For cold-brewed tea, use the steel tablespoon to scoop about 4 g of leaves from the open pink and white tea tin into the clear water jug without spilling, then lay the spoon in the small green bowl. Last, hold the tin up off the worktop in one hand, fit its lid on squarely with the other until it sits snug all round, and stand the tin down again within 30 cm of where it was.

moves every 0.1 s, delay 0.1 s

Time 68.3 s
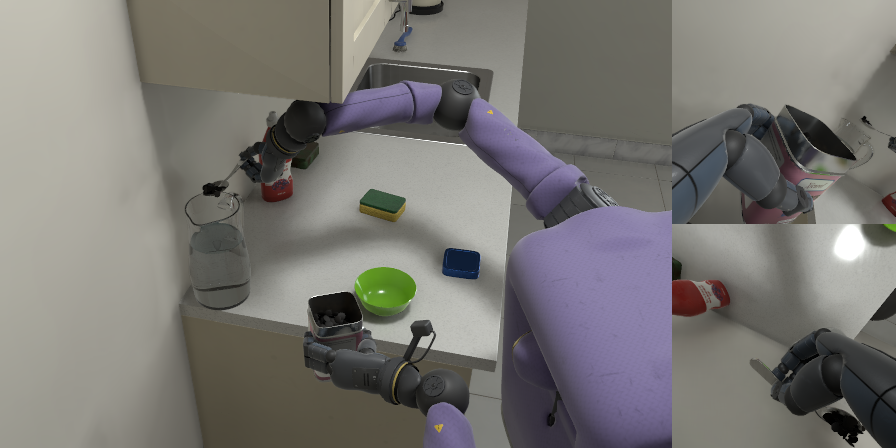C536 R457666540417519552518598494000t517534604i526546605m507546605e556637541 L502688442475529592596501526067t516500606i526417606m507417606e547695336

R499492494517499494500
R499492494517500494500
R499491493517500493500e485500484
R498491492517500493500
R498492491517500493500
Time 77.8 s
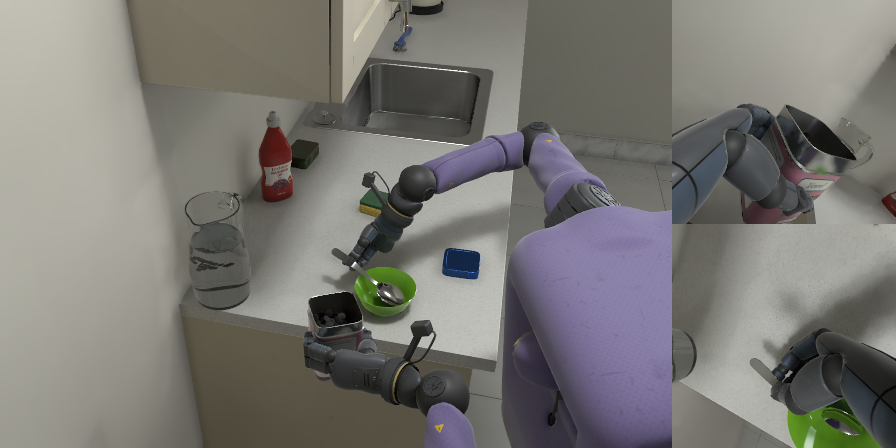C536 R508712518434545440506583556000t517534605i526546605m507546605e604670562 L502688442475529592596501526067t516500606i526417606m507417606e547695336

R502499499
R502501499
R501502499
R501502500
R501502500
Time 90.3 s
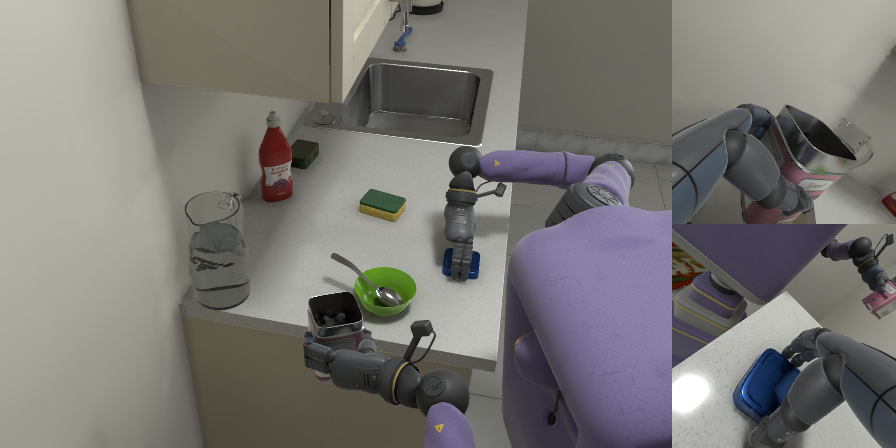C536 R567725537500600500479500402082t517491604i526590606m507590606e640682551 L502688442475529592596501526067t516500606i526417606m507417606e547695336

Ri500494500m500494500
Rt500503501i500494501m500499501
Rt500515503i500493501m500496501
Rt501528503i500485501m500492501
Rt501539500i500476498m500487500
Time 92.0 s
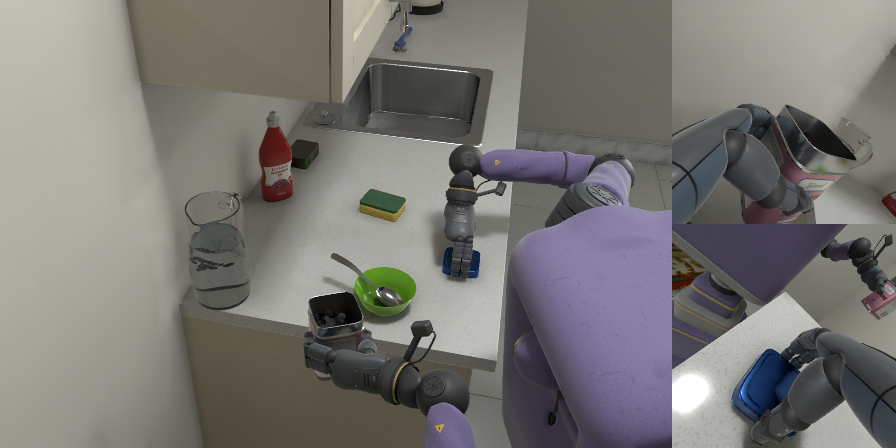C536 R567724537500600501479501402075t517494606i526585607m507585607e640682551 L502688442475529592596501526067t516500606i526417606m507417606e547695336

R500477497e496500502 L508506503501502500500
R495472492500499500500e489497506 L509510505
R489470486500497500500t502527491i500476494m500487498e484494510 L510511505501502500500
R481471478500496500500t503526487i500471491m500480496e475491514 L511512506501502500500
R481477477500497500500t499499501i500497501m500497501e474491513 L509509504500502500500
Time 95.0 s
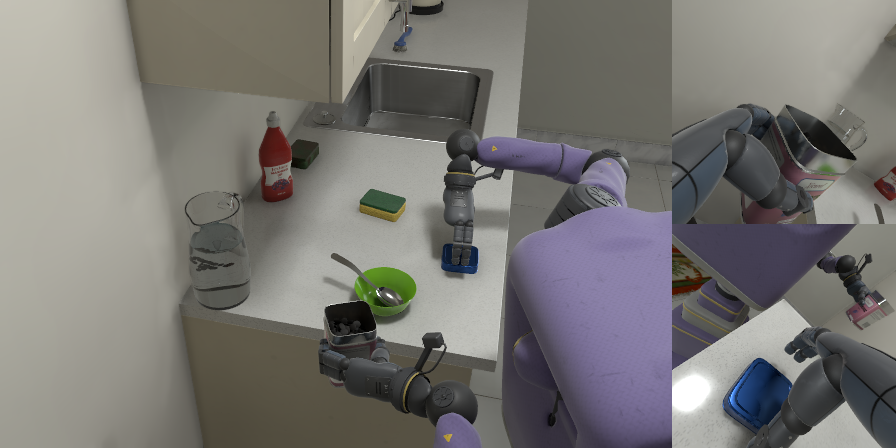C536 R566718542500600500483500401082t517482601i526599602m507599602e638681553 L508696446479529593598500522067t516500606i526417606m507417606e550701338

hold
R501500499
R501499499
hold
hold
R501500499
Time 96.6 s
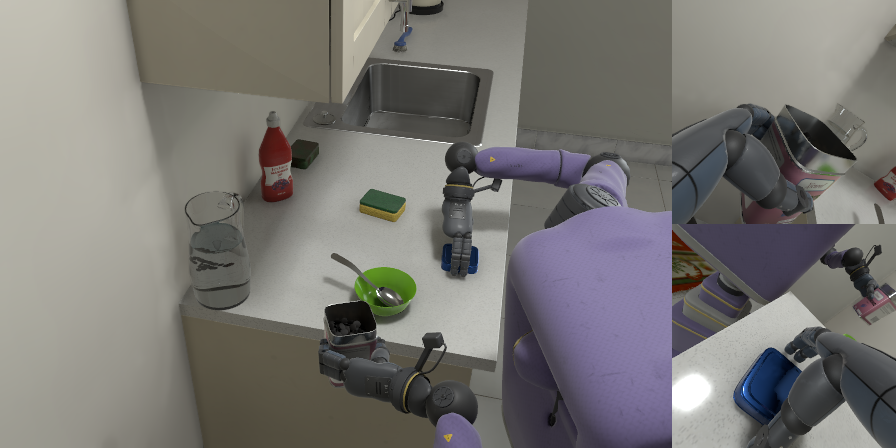C536 R566725542500600500483500401082t517482601i526599602m507599602e638682552 L508696446479529593598500522067t516500606i526417606m507417606e550701338

hold
Rt500505503i500495503m500495503
hold
Rt500506503i500495503m500495503
Rt500507503i500495502m500495502
Rt500506502i500495501m500495501
R501499499i500495501m500495501
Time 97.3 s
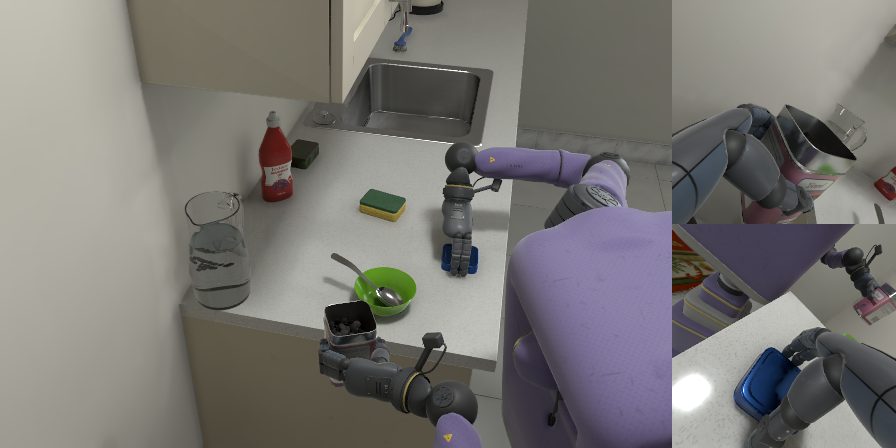C536 R566725542500600500483500401082t517490604i526592606m507592606e638682552 L508696446479529593598500522067t516500606i526417606m507417606e550701338

Rt500504501i500494500m500494500
Rt500506501i500495500m500495500
Rt500502501i500499500m500501500
Rt500514503i500492501m500497501
Rt501527503i500483501m500491501
Rt501537501i500475500m500486501
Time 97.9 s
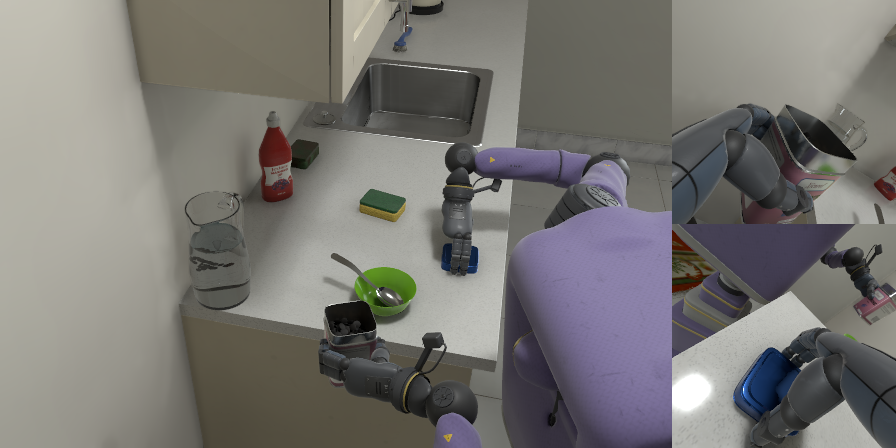C536 R566726542500600500483500401078t517494606i526588607m507588607e638682552 L508696446479529593598500522067t516500606i526417606m507417606e550701338

Ri500475499
Ri500474499m500486501
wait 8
R501498499
R501496499
R502493499
R502491499
R501490499
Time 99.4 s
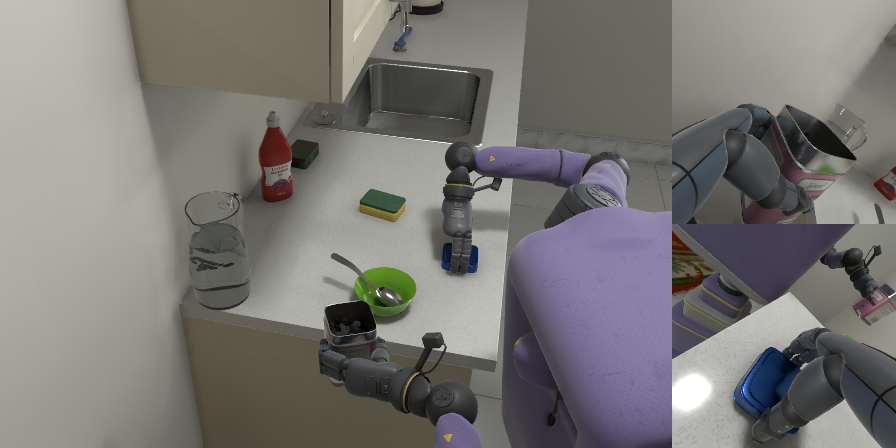C536 R566724542500600500484500401076t517496606i526587607m507587607e638682552 L508696446479529593598500522067t516500606i526417606m507417606e550701338

R501490499
R501492499
R501494499
hold
hold
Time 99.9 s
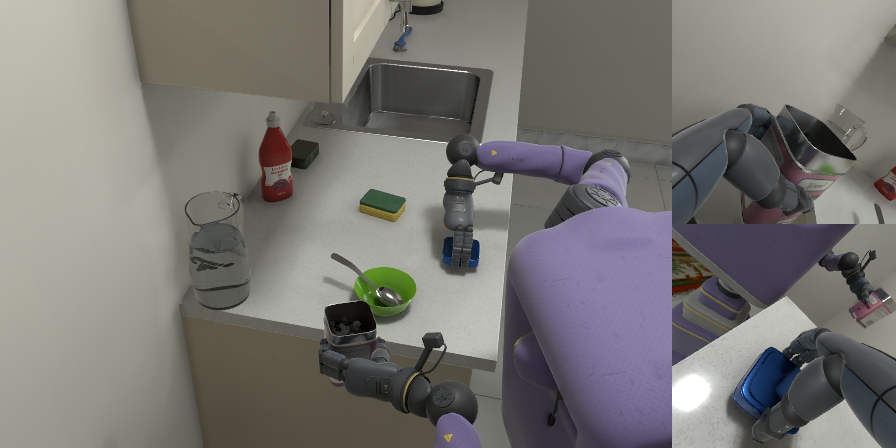C536 R567721542500600500483500401076t517496606i526587607m507587607e639681552 L508696446479529593598500522067t516500606i526417606m507417606e550701338

hold
R501495499e498503500 L502499499
R500490498 L503501500
R496484494 L504503501501501500500
R491479488500498500500 L505504502
R485474480500497500500 L505504502
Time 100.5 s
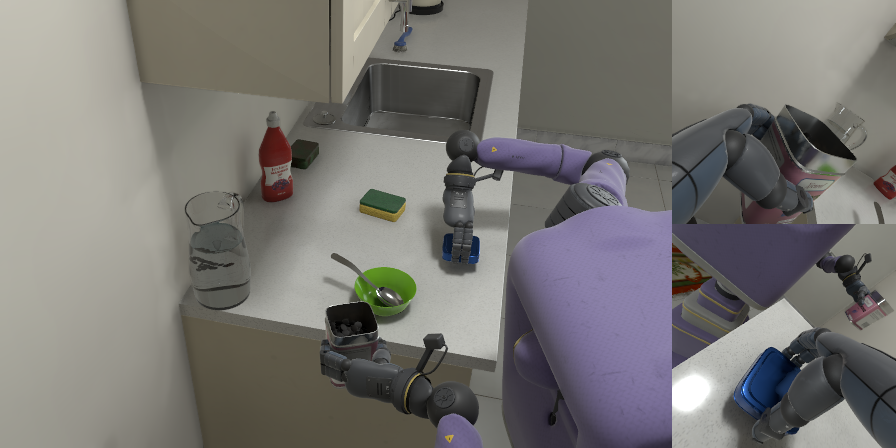C536 R566717541500600500483500401076t517496606i526587607m507587607e638681553 L508697447479528594598500521067t516500606i526417606m507417606e551702338

R480472475500497500500e474493512 L505504502501501500500
R476472470500496500500e467493513 L504503502
R474472468500496500500t501533500 L503501501
R473472467500496500500 L503499500
R474474466500496500500
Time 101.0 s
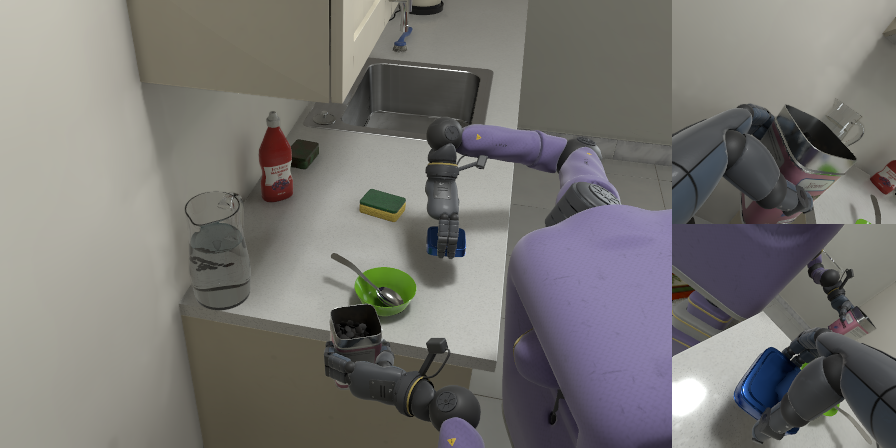C536 R554703527500600500490500401076t517496606i526587607m507587607e623676559 L510699448481527594598500520067t516500606i526417606m507417606e552704339

R474475465500496501500
R474475464500495501500
R475475463499495500500
R475476463499496500500
R475477463500496500500
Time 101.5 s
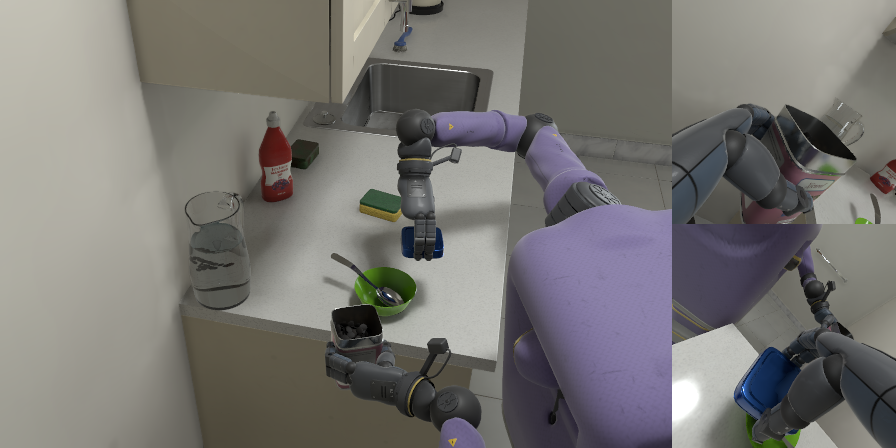C536 R539690508500600500499500400076t517496606i526587607m507587607e600664562 L510700448481527594598499520067t516500606i526417606m507417606e552704339

R475477463500496501500
R475478461500496501500
R476480460500496500500
R478484459500496500500
R480487457500495501500e460478476
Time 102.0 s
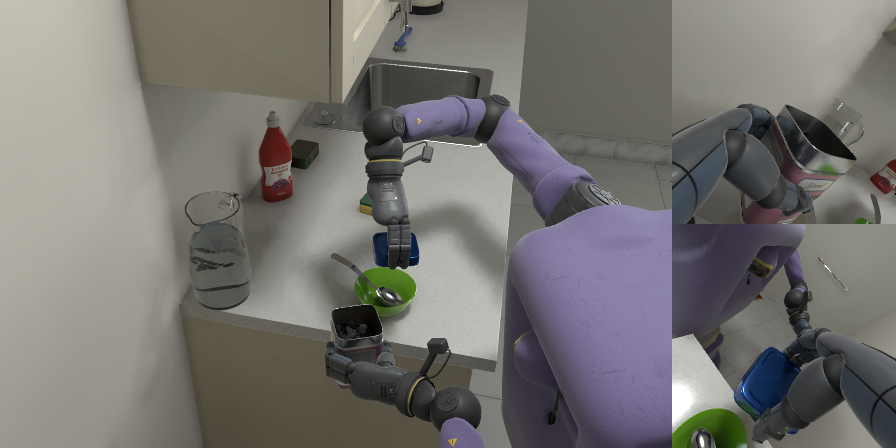C536 R525679488501600500506500400076t517496606i526587607m507587607e575652556 L510700448481527594598499520067t516500606i526417606m507417606e552704339

R482491456500495501500
R483495455500496500500
R485499457500497500500
R488501462499497501500
R490501468499497501500
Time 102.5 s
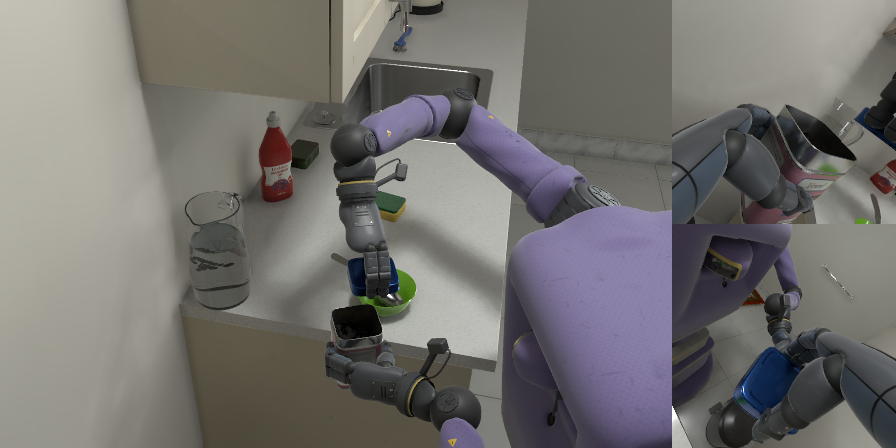C536 R515676464501600501514501401076t517496606i526587607m507587607e555643542 L510700448481527594598499520067t516500606i526417606m507417606e552705339

R492502475500498500500
R494502480500498500500
R496501484
R498501489500499501500
R499500493
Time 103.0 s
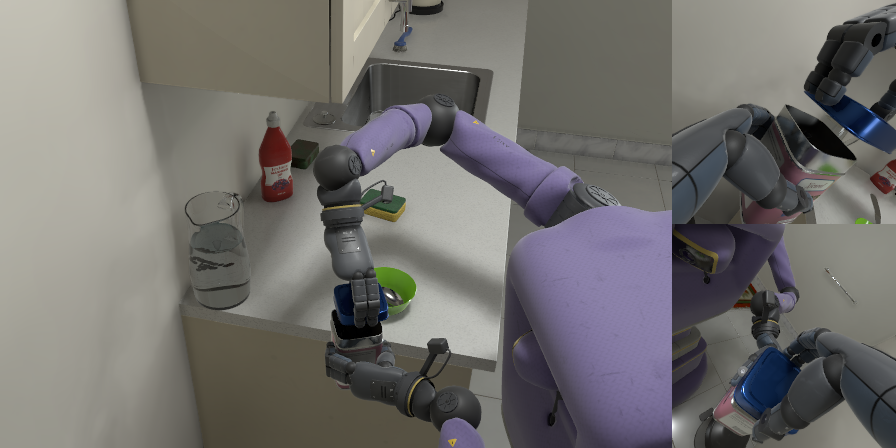C536 R510677451500600500518500402076t517496606i526587607m507587607e546641532 L510700448481527594598499520067t516500606i526417606m507417606e552705339

hold
hold
hold
hold
R501500499
hold
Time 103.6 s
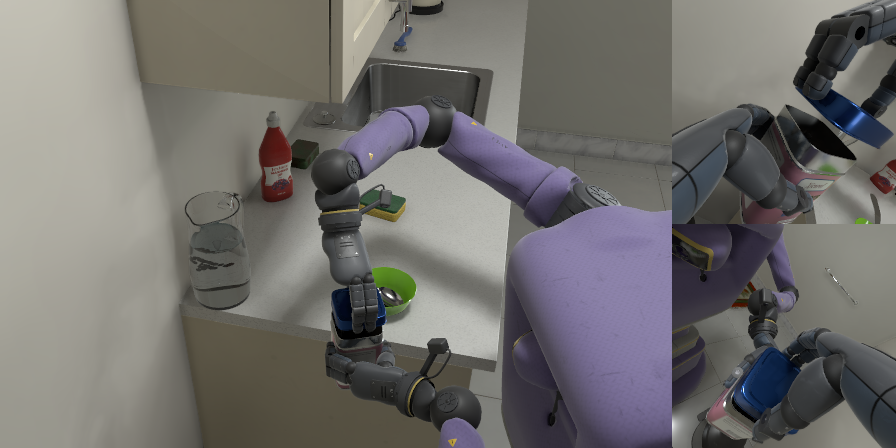C536 R509678450500600500519500402076t517496606i526587607m507587607e545641531 L510700448481527594598499520067t516500606i526417606m507417606e552705339

R501502499
R501503499
R501504500500499500500
R501504500
R501504499
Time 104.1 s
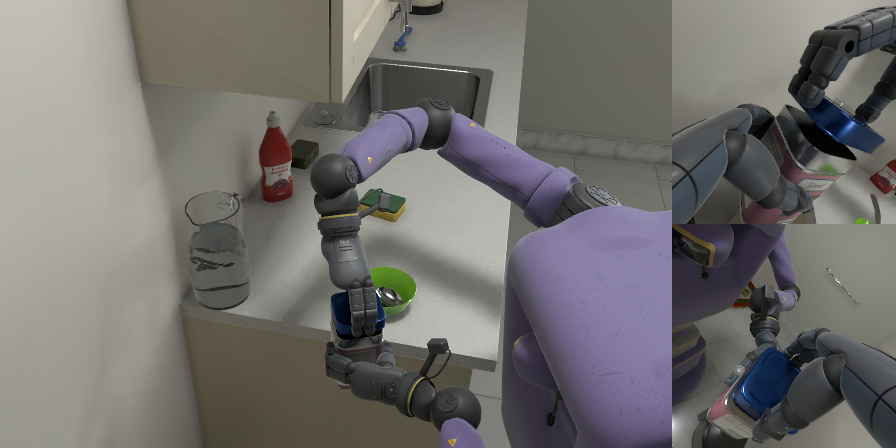C536 R509680450500600500520500402076t517496606i526587607m507587607e545642531 L510700448481527594598499520067t516500606i526417606m507417606e552705339

R501504499
R501502499
R501501499
hold
hold
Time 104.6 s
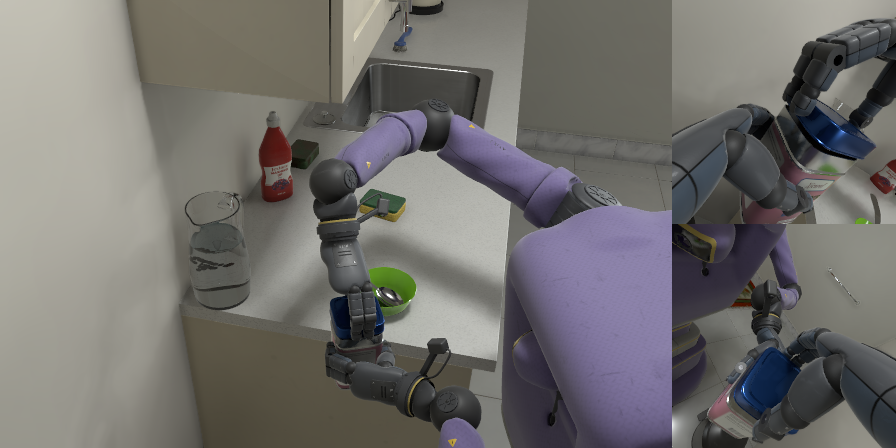C536 R509682450500600500520500402076t517496606i526587607m507587607e545643531 L510700448481527594598499520067t516500606i526417606m507417606e552705339

hold
R502499499499499500500
R502501499499499501500
R502502499
R502503499
R501504499
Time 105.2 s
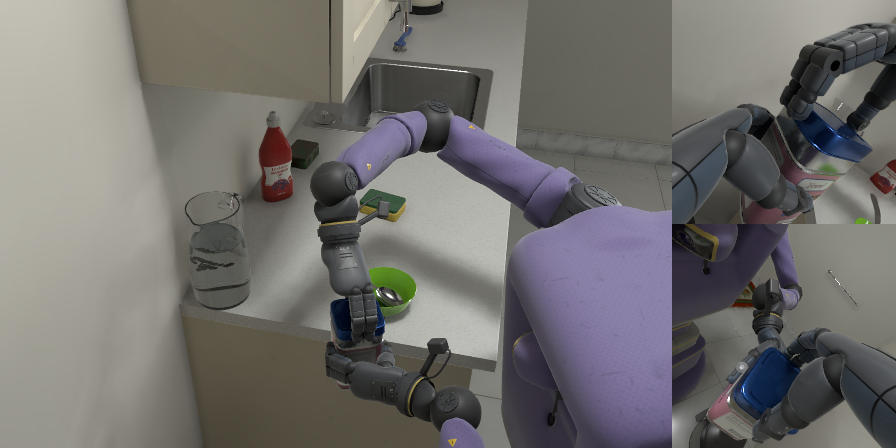C536 R509683450499600499521500402076t517496606i526587607m507587607e545644531 L510700448481527594598499520067t516500606i526417606m507417606e552705339

R501504499
R501503499
hold
R502500500
hold
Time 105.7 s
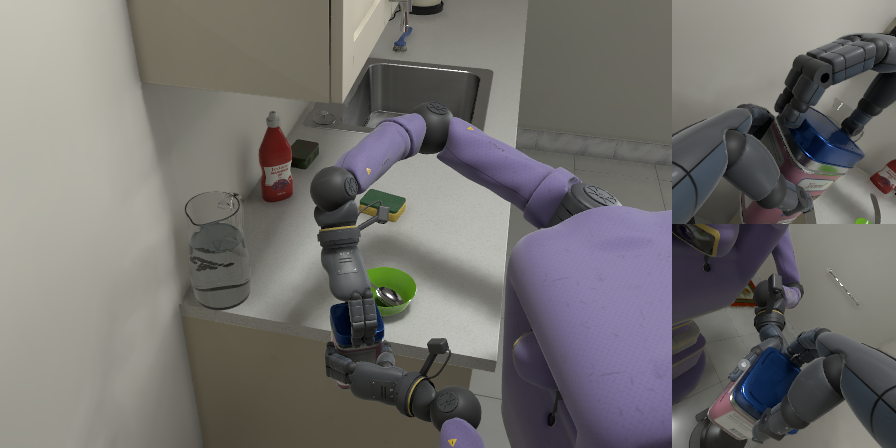C536 R509685450499600499521500402076t517496606i526587607m507587607e545644532 L510700448481527594598499520067t516500606i526417606m507417606e552705339

R501499499
hold
hold
R502500499
R502501499
R501503499e500498499
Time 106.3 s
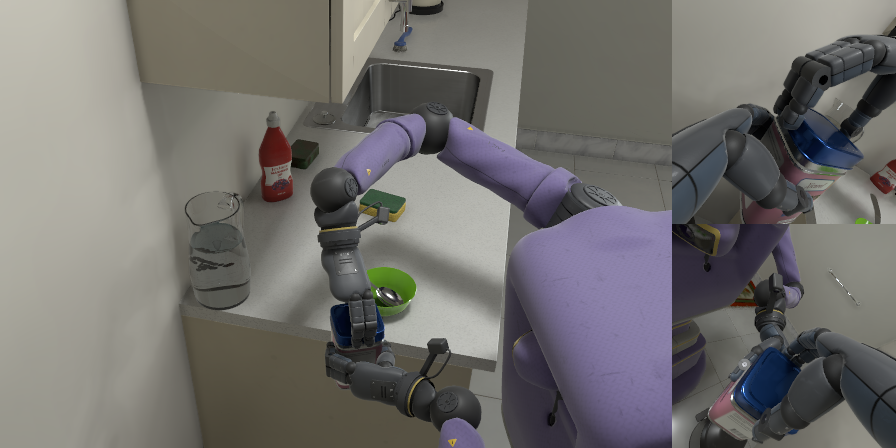C536 R509686449499600499521500402076t517496606i526587607m507587607e545645532 L510700448481527594598499520067t516500606i526417606m507417606e552705339

R501505499
R502505498 L501498499
R502505498
R502507498
R501508499
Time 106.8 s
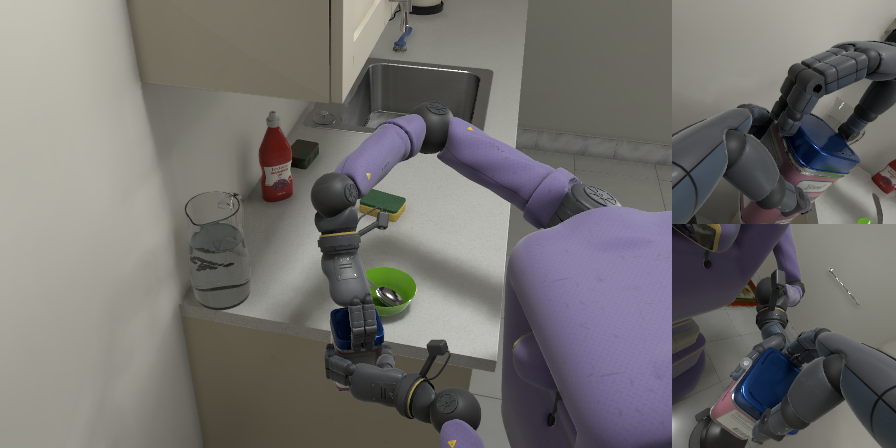C536 R509688449499600499521499402076t517495606i526587607m507587607e545644531 L510701448480528594598499521067t514500606i526417606m507417606e552705339

R501508499
R502507499
R502507499
R502506499
hold
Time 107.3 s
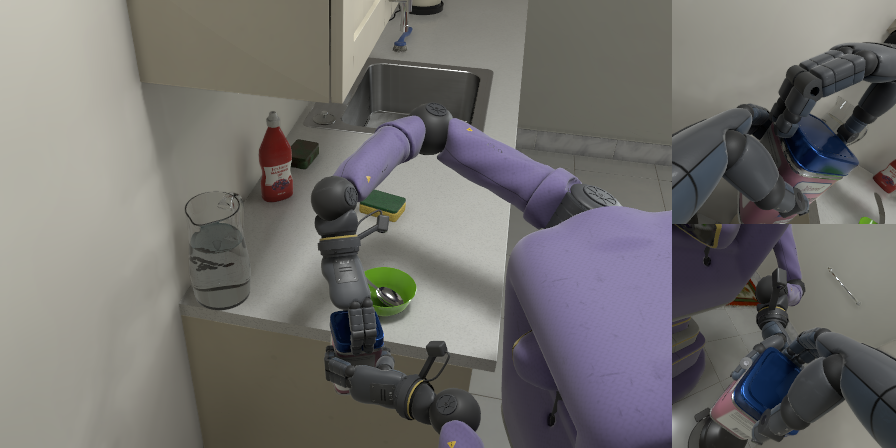C536 R509689449499600499521499402076t517495606i526586607m507587607e544645531 L510701448480528594598499521067t512500606i526417607m507417606e552705339

hold
R502506499
R502507499t500533501m500486501
R502509499
R502511498
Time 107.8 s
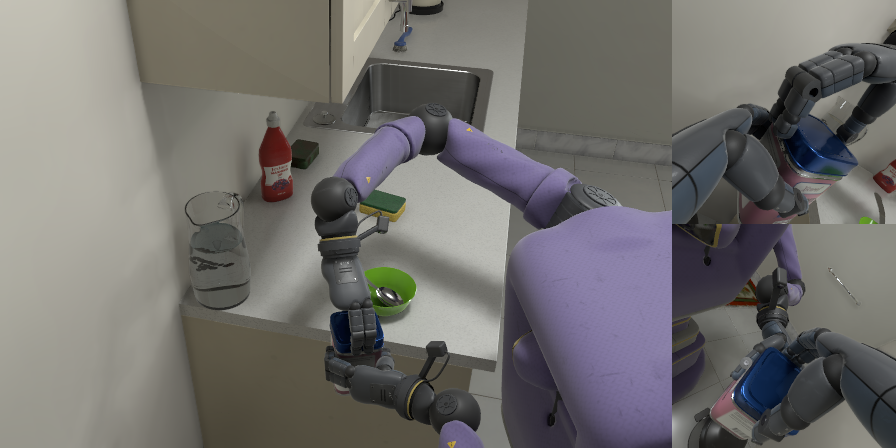C536 R509690449499600499521499402076t517495606i526586607m507586607e544645531 L510701447480528594598499521067t511500605i526417607m507417606e552705339

R502510498
R502509499 Lt507466498
hold
hold
hold
R502510499
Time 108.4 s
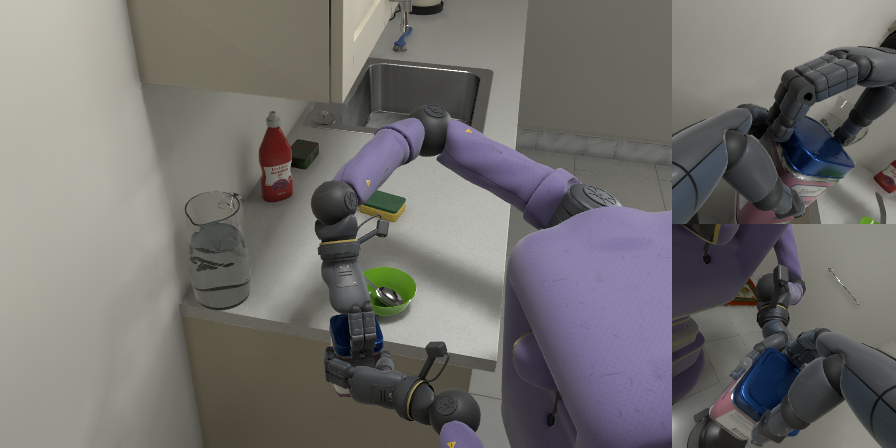C536 R509691449499600499520499402076t517494606i526586607m507586607e544646531 L510702447480528594598498521067t508500605i526417607m507417607e552705339

R502512499
R502513499
R502513499t501537500i500477499m500489500
hold
hold
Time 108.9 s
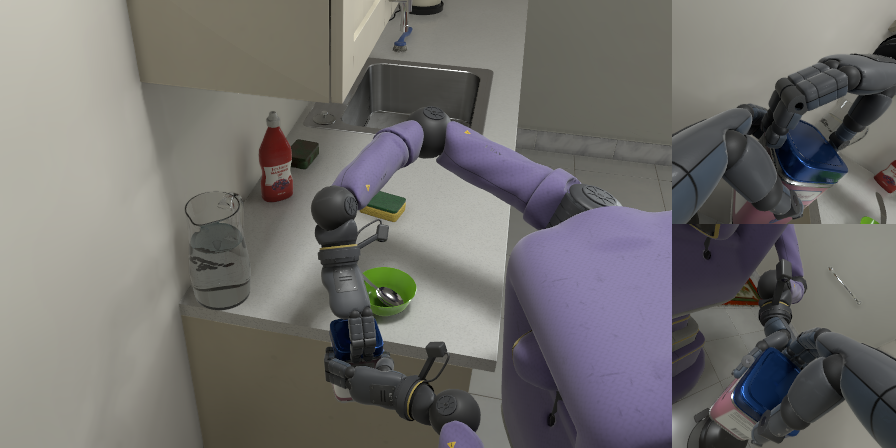C536 R509693448499600499520499402076t517494606i526586607m507586607e544647531 L510702447480528594598498521067t506500605i526417607m507417607e552705339

hold
R502506500
R502504500
R502501500
R502498500
R502496500
R502494500
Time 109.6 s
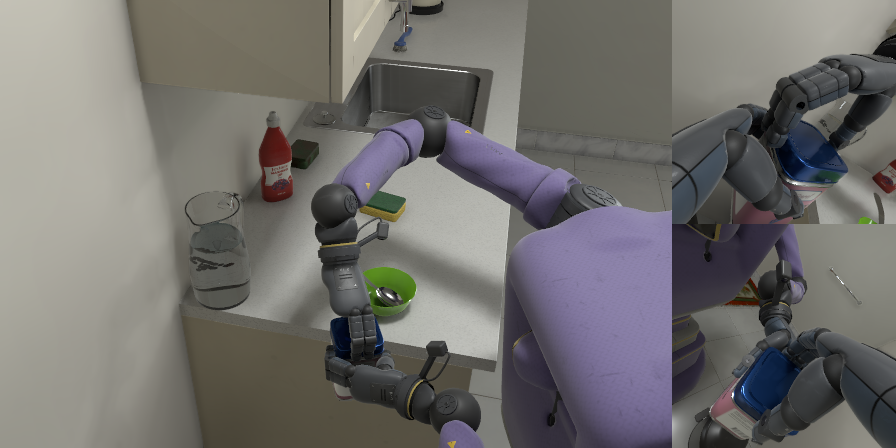C536 R509692449499600499521499402076t517495606i526586606m507586606e544646531 L510701448480528594598499521067t507500605i526417607m507417607e552705339

R502495500
R501496500
Lt506466498
hold
hold
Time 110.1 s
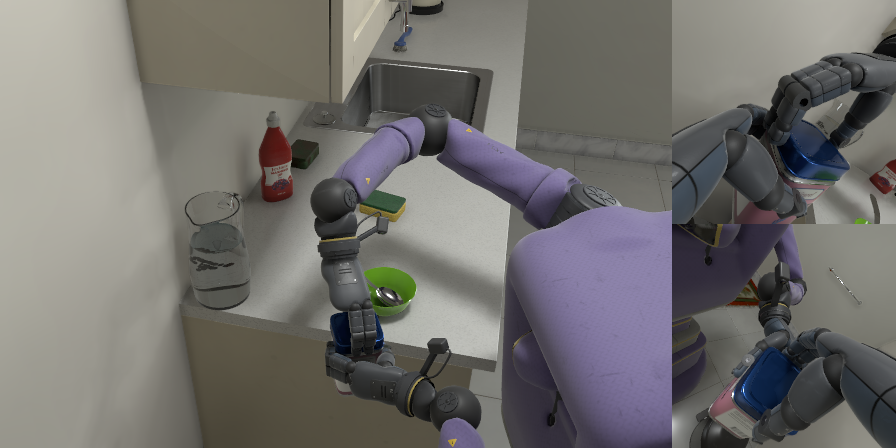C536 R509690449499600499521500402075t517495606i526587606m507587606e544645531 L510699448481527594598500520067t510500605i526417607m507417607e552705339

R502497499t501535500i500475499m500487501
R502496499 Lt504466497
R502495499
R501495499
hold
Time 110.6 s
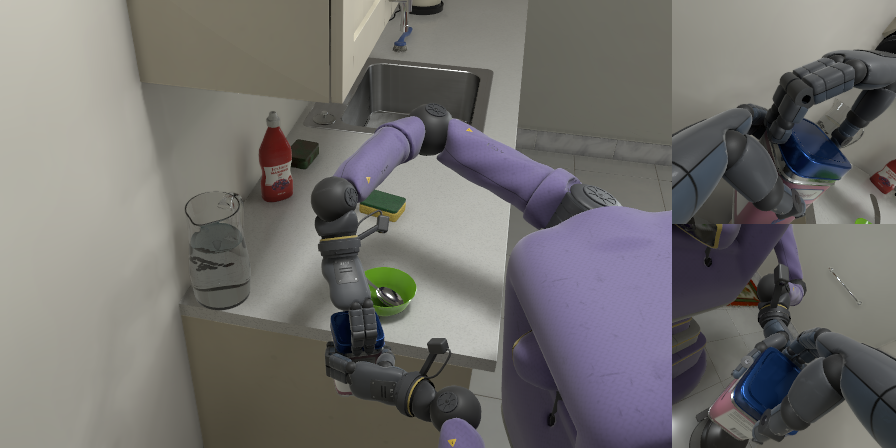C536 R509689449499600499521500402076t517495606i526587606m507587606e544645531 L510699448481527594598500520067t508500605i526417607m507417607e552705339

hold
hold
R502500500
R502501500
R501502499 Lt504466498m501514500
R501502499
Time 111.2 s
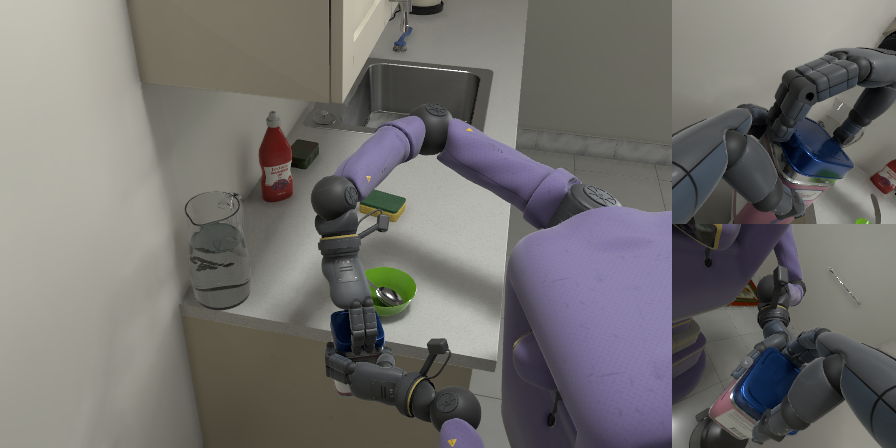C536 R509689449499600499521500402076t517495606i526587606m507587606e544645531 L510700448481527594598499520067t508500605i526417607m507417607e552705339

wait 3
Rt501517502i500487501m500493501
Rt500501500i500501500m500501500
Rt500498500i500502500m500502500
Rt500496499i500504500m500504500
Rt500493497i500507498m500507498
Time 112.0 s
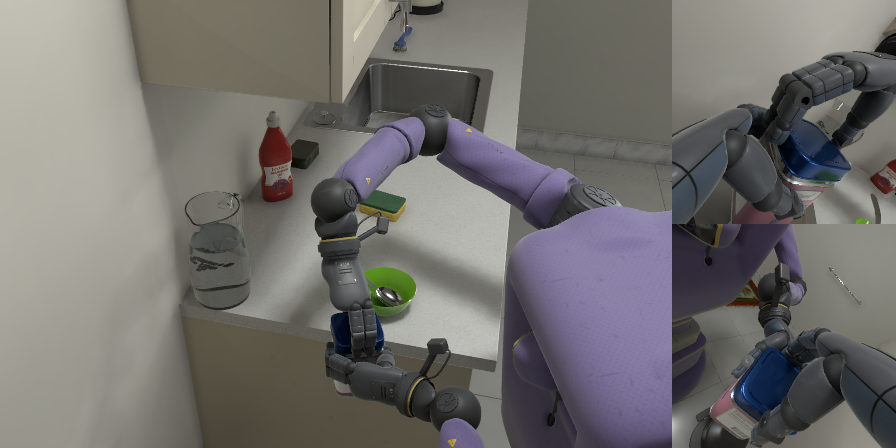C536 R509690449499600499521500402082t517492605i526590606m507590606e544645531 L510700448481527594598499520067t507500605i526417607m507417607e552705339

Rt500493497 Lt504466498i501525497m501514500
Rt500495498
Rt500498499i500501500m500501500
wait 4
R501497499
R501494499
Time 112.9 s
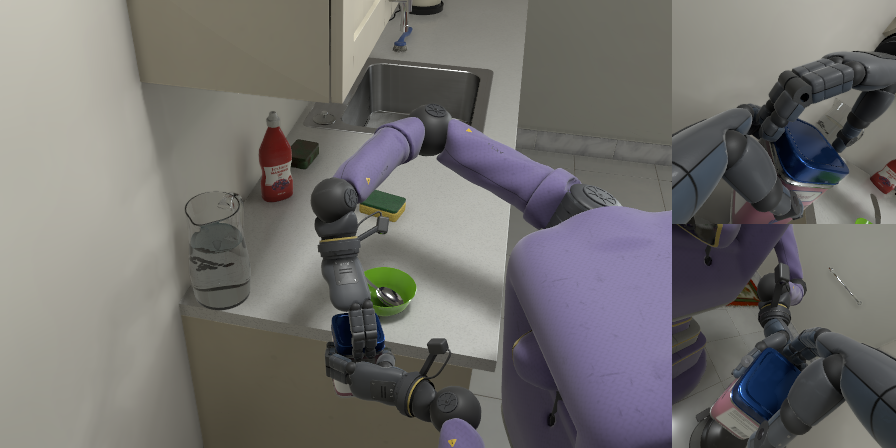C536 R509690449499600499521500402082t517486602i526595605m507595605e544645531 L510700448481527594598499520067t506500605i526417607m507417607e552705339

R502490499
R502486499
R502485500
R501488499
R501492499
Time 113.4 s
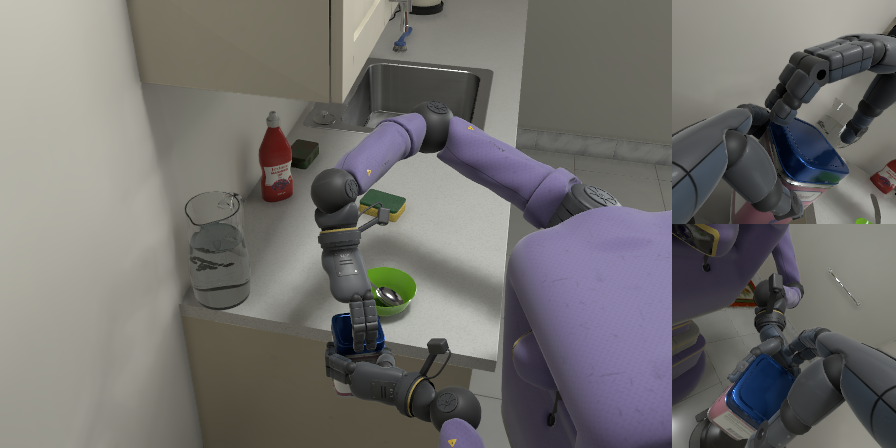C536 R509684449499600499521500402082t517486602i526595605m507595605e545643531 L510700448481527594598499520067t506500605i526417607m507417607e552705339

hold
hold
hold
R501499502498500500500t500492496i500512492m500511492 L501497499
R501498505495501500500t499485491i500517488m500515489 L501495499
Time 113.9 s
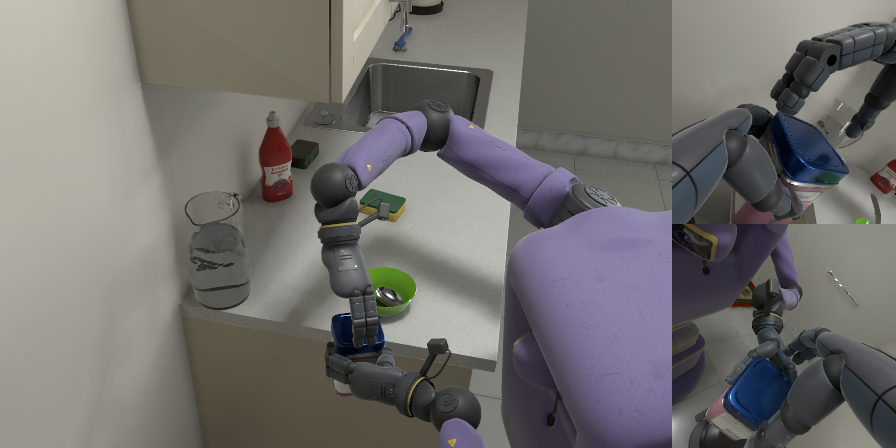C536 R509683449499600499521499402082t517486602i526596605m507596605e545643531 L510700448481527594598499520067t506500605i526417607m507417607e552705339

R500498509492501499500t499485490i500515489 L501492499
R500497513489501498500t500490491m500508493 L502490499
R499496515486501498500 L502486499
R499494516484500497500 L502483499e494489499
R499494514483500497500 L501482498e493488499
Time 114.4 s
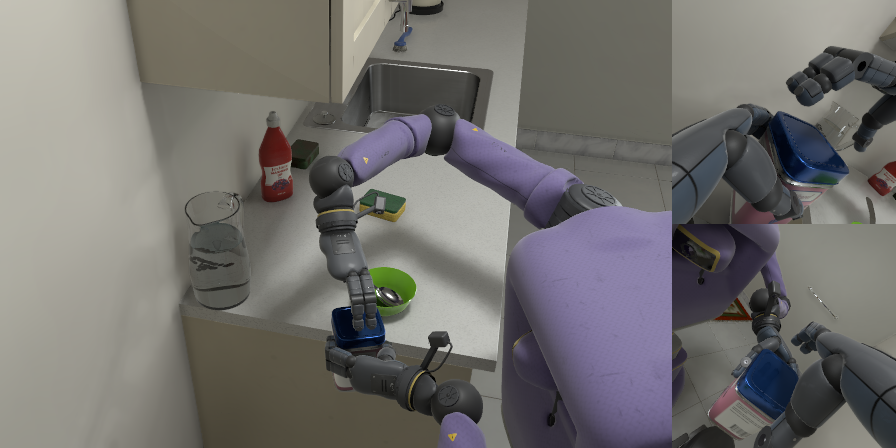C536 R508682455502598479519479404082t517469591i526613592m507613592e549649538 L510695448481527594598499520067t506500605i526417607m507417607e551703339

R499494512483500497500 L501481497501500500500e494489499
R499494510483500496500 L502481497e495490499
R499493508483499496500 L502481498e495489499
R500493506483499497500 L501482498
R500494504483500497500 L501482498
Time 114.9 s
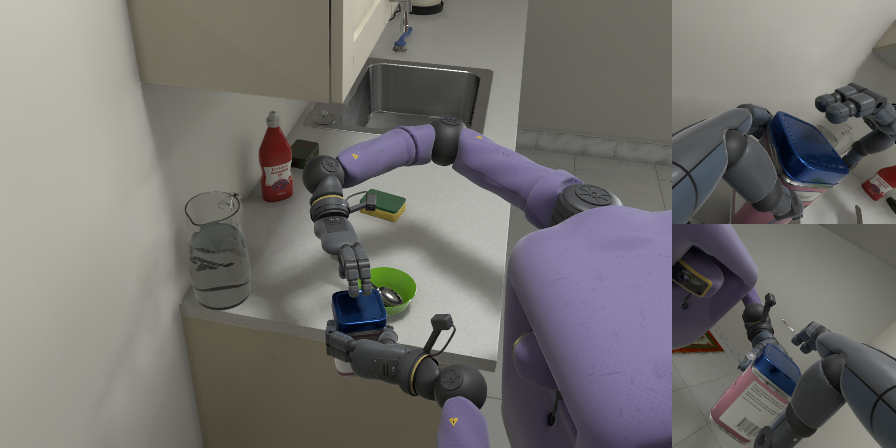C536 R507679460509586449517449416082t517469590i526613592m507613592e555658545 L510686447481527594598499520067t506500605i526417607m507417607e548697339

R500494502483500496500 L502482497501500499500
R500493501483500496500 L502482498
R501492499483500497500 L501482498
R502493497483500497500 L501482498e495488499
R502493495483500497500 L502483497e495488499
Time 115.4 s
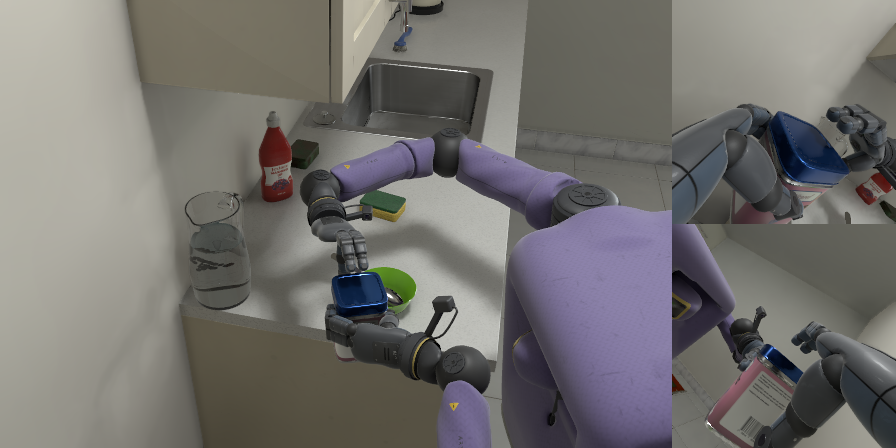C536 R507675460514562423512422439082t517469590i526613592m507613592e557667546 L510676446481526595598498520067t506500605i526417607m507417607e545691339

R502493493483500497500 L502484497501500500500e496490499
R502494493485500497500 L501486498
R503495493488500497500 L501488498
R503496495491500498500 L502491498
R502497496494500499500 L502494499
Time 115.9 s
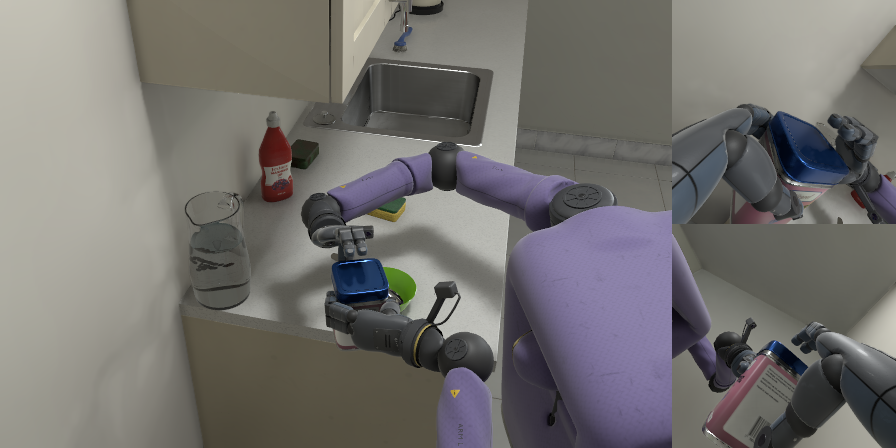C536 R508672457517541410507409460082t517469590i526613592m507613592e557673545 L511670446481525595598498520067t506500605i526417607m507417607e543687339

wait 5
R502499498
hold
hold
hold
R502499499499500500500
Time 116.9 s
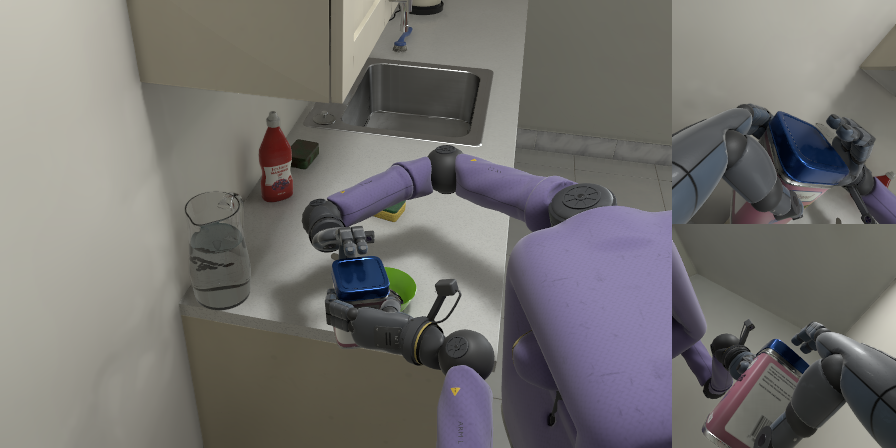C536 R508672457517538409507407463082t517469590i526613592m507613592e556674545 L511670446481525595598498520067t506500605i526417607m507417607e543687339

R502500498
R502501497497500500500
R502502496496500499500
R502504496496500499500
R502504496495500499500
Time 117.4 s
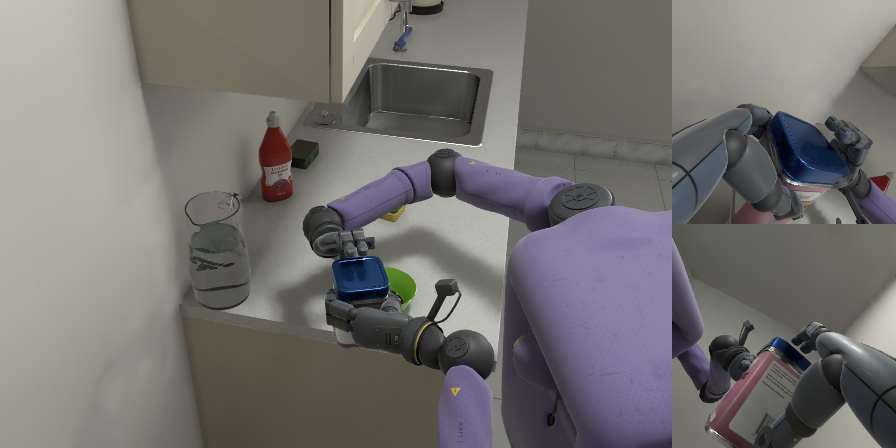C536 R508673456518533407506406467082t517469590i526613592m507613592e556676544 L511670446481525595598498520067t506500605i526417607m507417607e543687339

R502504495495500499500
R502503495495500500500
R502503495495500500500
R502502495494500499500
R502502494494500499500
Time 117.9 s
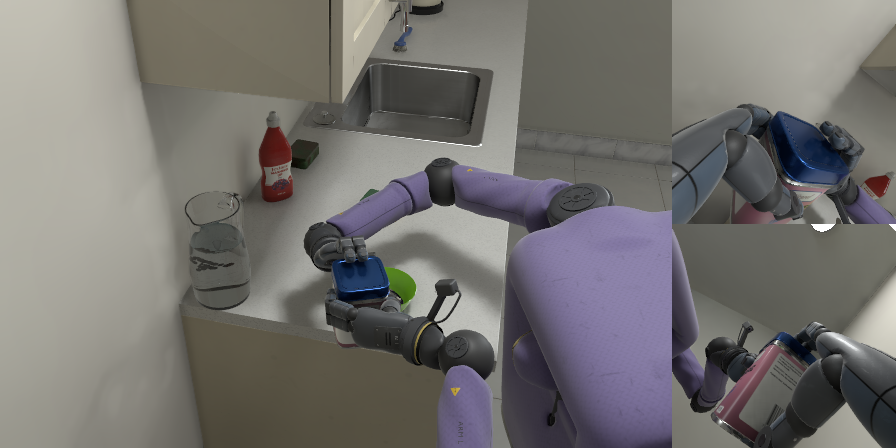C536 R509676454518524405505403477082t517469590i526613592m507613592e555680543 L511670446481525595598498520067t506500605i526417607m507417607e543687339

R502501494494500499500
R502501495494500499500
R502500496496500499500
R502500496497500499500
hold
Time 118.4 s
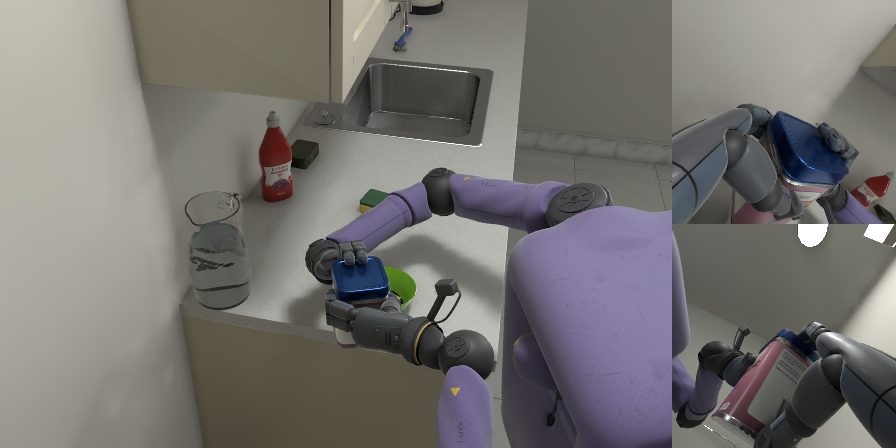C536 R509676451518513403502401487082t517469590i526613592m507613592e555685540 L511670446481526595598498520067t506500605i526417607m507417607e543687339

hold
R501498499502500501500
R502498499504500501500
R502499499505500501500
R501499499506500501500
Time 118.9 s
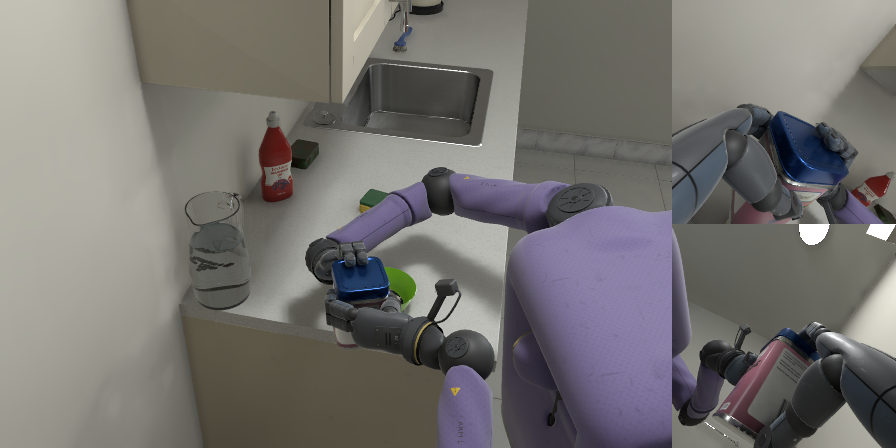C536 R509677451518517403503401483082t517469590i526613592m507613592e555684541 L511670446481526595598498520067t506500604i526417607m507417607e543687339

R501499499506500501500
R502499499505500501500
hold
hold
R501498499t494502502i500495506m500495506
